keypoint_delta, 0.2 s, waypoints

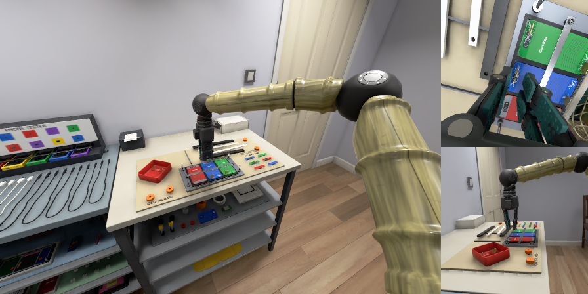R -66 402 631, 0 100 0, 40 0 -92, 20. Camera 475, 0 50 87, 100 0 0

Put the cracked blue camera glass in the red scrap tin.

R500507499
